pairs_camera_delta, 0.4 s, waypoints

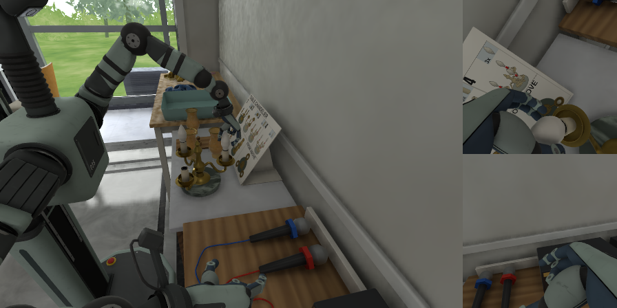R 10 192 363, 25 4 97, 95 17 -25, 47, tips 12 -1 104, 12 79 105, 5 37 62, -9 34 55. L -19 -53 889, -37 80 47, -92 -25 -30, 44, tips 12 -11 104, 20 -68 105, 6 -68 105, -9 -34 55. Base. Camera 648, 1 -83 -55

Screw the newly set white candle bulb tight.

R: position x=+0 y=+0 z=+0 grip=+1 thumb thumb_x=+0 thumb_y=-1 thumb_z=+0 index index_x=+0 index_y=+0 index_z=+0 middle middle_x=+0 middle_y=+0 middle_z=+0 ring ring_x=+0 ring_y=+0 ring_z=-1 | L: position x=-2 y=-1 z=+2 rotation rx=-0.1 ry=-43.0 rz=-28.9 grip=+1 index index_x=+0 index_y=+0 index_z=+0 middle middle_x=+0 middle_y=+0 middle_z=+0 ring ring_x=+0 ring_y=-1 ring_z=-1 | base forward=+0 left=+0 turn_left=+0.0
